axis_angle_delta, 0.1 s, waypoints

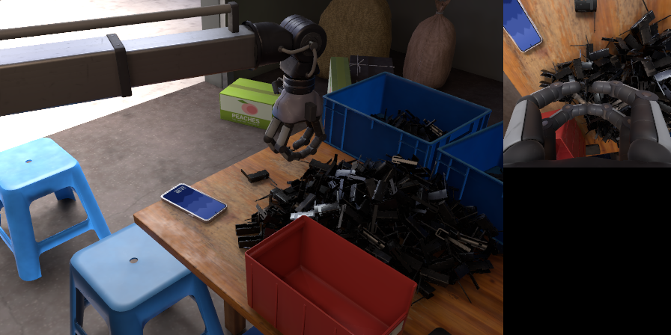R 343 811 653, 0 0 -100, 25 97 0, 14, tips 18 -15 131, 18 14 131, -18 6 130, -18 -6 130. Camera 910 156 1185, -61 57 -55, 68 73 0

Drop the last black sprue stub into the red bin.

position: 7.5 -6.3 0.0; rotation: -0.67 -0.74 0.03 0.2; gripper: 0.0; thumb: 0.0 0.5 -0.2; index: 0.0 -0.6 -0.3; middle: 0.0 -0.5 -0.3; ring: 0.0 0.6 -0.2
